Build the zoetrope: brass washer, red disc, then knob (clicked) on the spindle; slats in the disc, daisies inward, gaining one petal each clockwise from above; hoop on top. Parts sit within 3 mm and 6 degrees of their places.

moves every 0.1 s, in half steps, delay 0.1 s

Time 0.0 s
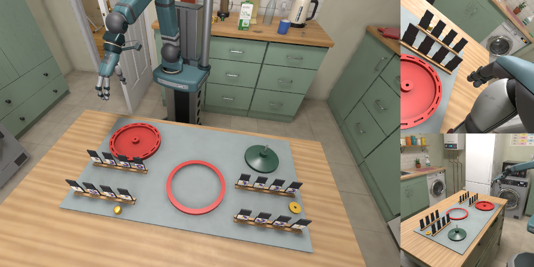C546 R420614417500600500463500407096t515488623i521606624m504606625e459543526

hold
R500498500
R500492500e500492500
R500482500e500480500
R500472500e500470500
R500466500e500464500
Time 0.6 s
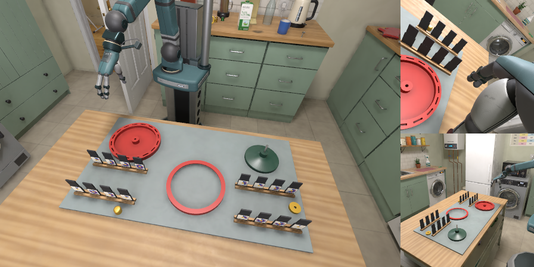C546 R420612417500600500463500407096t515488623i521606624m504606625e459541526

R500458500e500460500
R500450500e500458502
R500448500e500458502
R500452500e500458502
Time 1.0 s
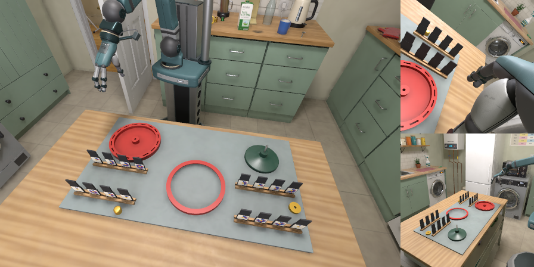C546 R420604417500600500463500407096t515488623i521606624m504606625e459533526

R500456500e500458500
R500458500e500458500
R500458500e500458500
R500460500e500458500
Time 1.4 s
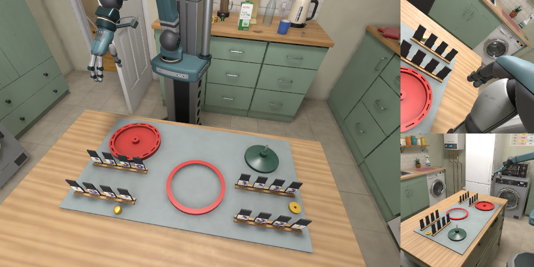C546 R420592417500600500463500407096t515488623i521606624m504606625e459522526

R500460500e500458500
R500460500e500458500
R500456500e500458500
R500458500e500458500
